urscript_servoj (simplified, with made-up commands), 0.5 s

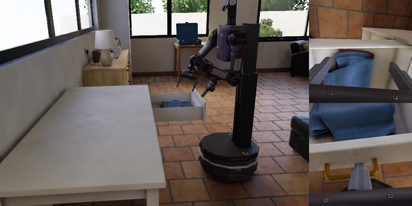R joints 39 20 -107 112 -49 -96 -23, 259 -3 116, 61 -1 -79, -4 -100 -1, 0. L joints -3 -8 9 124 -19 -103 -83, 455 234 257, 30 0 -96, 95 -2 30, 110. Torso joints 702. Base. Camera 830 2126 771, -7 -95 -31, -100 8 -2
right: servoj([0.6754, 0.3432, -1.8612, 1.9622, -0.8520, -1.6799, -0.4099])
right: rq_move(255)
left: servoj([-0.0509, -0.1402, 0.1543, 2.1571, -0.3395, -1.7978, -1.4547])
left: rq_move(0)
set_torso([0.702])
set_base([0.000, 0.000, 0.0000])

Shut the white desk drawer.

right: servoj([0.7006, 0.3423, -1.8609, 1.9534, -0.8555, -1.6558, -0.4037])
